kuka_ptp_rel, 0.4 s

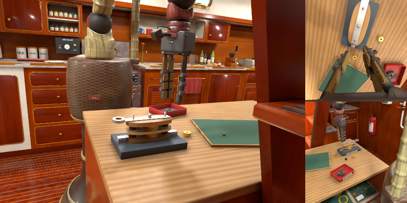R joints -27 33 24 73 -1 49 -98, 637 313 153, 1 -1 -100, -81 -59 0, 40. Torso joints 328. Base. Camera 1246 190 285, -96 10 -25, 9 99 6

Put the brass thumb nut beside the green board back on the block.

PTP_REL {A1 -4.95, A2 5.03, A3 1.52, A4 -2.25, A5 0.12, A6 -4.06, A7 -11.42}
